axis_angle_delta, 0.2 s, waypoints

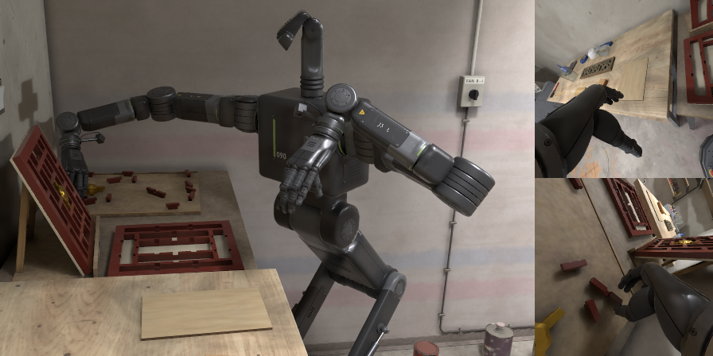R 427 -581 899, 24 -3 -97, 16 99 1, 28, tips 15 25 125, 24 68 125, 7 68 125, -10 40 66, -21 39 59. L 338 253 1081, 0 0 -100, -100 0 0, 96, tips 15 12 123, 21 -106 124, 4 -106 125, -13 -107 122, -28 -104 102. Base. Camera 1240 1021 1497, -69 -66 -30, -70 72 2

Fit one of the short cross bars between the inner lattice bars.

right position: 0.0 -0.1 -0.6; rotation: -0.97 0.15 -0.16 0.4; gripper: 2.8; thumb: 0.0 0.0 -0.1; index: 0.0 0.0 0.0; middle: 0.0 0.0 0.0; ring: 0.0 0.0 0.0; little: 0.0 0.0 0.0
left position: 0.0 0.0 0.0
base: 0.0 0.0 0.0
